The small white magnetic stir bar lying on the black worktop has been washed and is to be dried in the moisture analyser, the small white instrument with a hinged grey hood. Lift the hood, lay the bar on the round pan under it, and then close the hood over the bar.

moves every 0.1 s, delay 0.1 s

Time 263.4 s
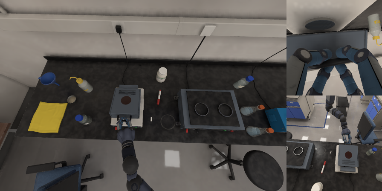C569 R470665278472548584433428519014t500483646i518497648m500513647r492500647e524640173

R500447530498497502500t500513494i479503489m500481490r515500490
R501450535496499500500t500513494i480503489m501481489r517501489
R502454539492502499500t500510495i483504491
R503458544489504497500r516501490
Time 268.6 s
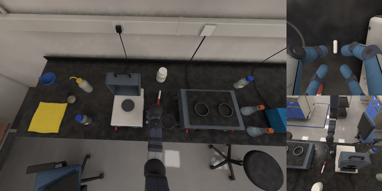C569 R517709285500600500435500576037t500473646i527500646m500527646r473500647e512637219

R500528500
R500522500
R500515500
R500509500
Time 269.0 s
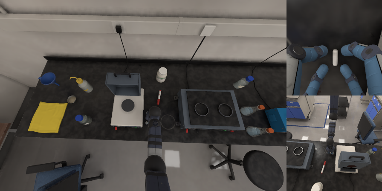C569 R516720285500600500435500576037t500473646i527500646m500527646r473500647e512636222

hold
R500502499
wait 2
R500500499
R500499499t500501500i499500500m500499500r501501500
Rt500504500i496500500m500496500r505500500
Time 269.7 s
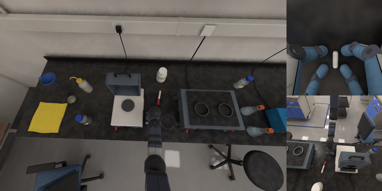C569 R516721285500600500435500576037t500473646i527500646m500527646r473500647e512636222

Rr505500500
Rt500504500i496500500m500496500r505500500
Rt500504500i495500500m500496500r505500500
Rt500504500m500496500r505500500
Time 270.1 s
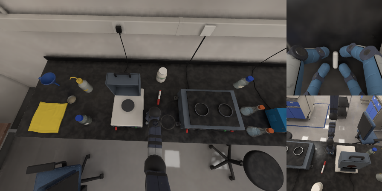C569 R516721285500600500435500576029t500477646i524500646m500523646r478500647e512636222

Rt500504500i495500500m500495500r505500500
Rt500504500i495500500m500495500r505500500
Rt500504500i495500500m500495500r505500500
Rt500504500i495500500m500495500r506500500
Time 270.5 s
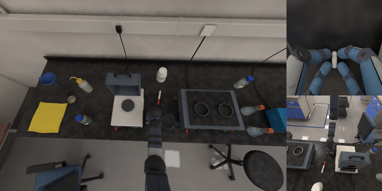C569 R516721285500600500435500576020t500482646i519500647m500518647r483500647e512636222

Rt500501500i498500499m500498499r503500499
Rt500504498i493500496m499493496r507501496
Rt500507496i488500494m499489494r511501493
Rt500508496i488499494m499488494r512501493
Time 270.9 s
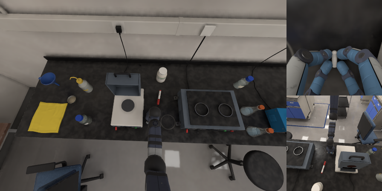C569 R516721285500600500435500576016t500484647i517500647m501516647r485499647e512636222

Rt500507496i490497495m498490495
Ri492495496m496491496r509504496
Rr509505496
Ri492494496
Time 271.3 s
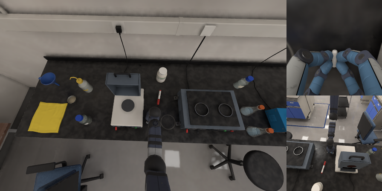C569 R516721285500600500435500576011t500486645i513502645m502513645r488497645e512636222

Rr509506495
R500499500
R500493500i492493496m495491496r509507495
R500487500
